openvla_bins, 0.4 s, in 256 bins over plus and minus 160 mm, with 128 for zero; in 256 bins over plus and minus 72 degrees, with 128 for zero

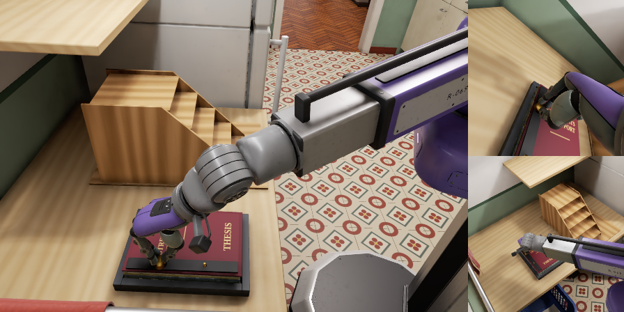R -133 177 590, -4 79 61, -99 -12 10, 3, tips 13 37 120, 23 55 121, 5 56 121, -8 29 64, -17 31 56. Base. Camera 576, 4 -79 -62

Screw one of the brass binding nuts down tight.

128 128 128 125 177 167 1 128 128 128 128 128 128 128 128 128 128 128 128 128 128 128 128 128 128
